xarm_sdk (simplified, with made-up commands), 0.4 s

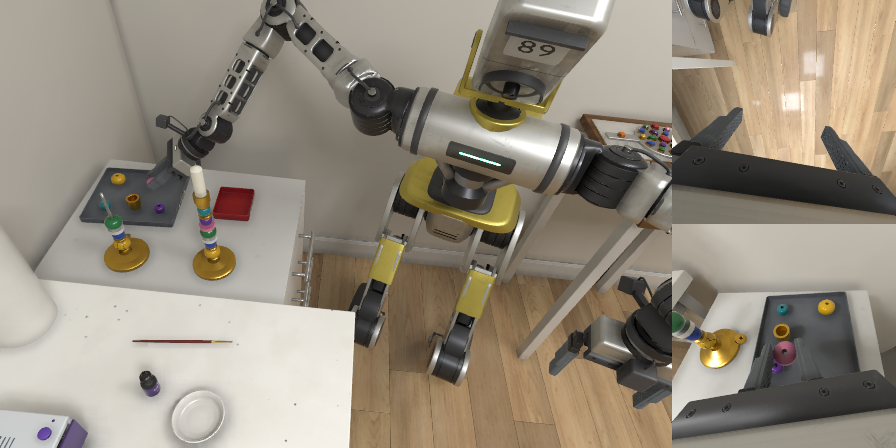R 200 -693 87, 45 -62 -64, -80 -59 0, 30. L 373 265 218, 0 0 -100, 0 100 0, 110. Base. Camera 789 -37 819, -65 -21 -73, -38 92 8
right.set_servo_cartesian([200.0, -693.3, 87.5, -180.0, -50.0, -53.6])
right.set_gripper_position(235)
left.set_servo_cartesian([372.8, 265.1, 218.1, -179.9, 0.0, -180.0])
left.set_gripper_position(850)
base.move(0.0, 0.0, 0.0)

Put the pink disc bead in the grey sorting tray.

right.set_servo_cartesian([169.9, -699.6, 29.8, -180.2, -49.9, -56.2])
right.set_gripper_position(152)
left.set_servo_cartesian([372.9, 265.1, 218.1, -180.0, 0.0, -180.0])
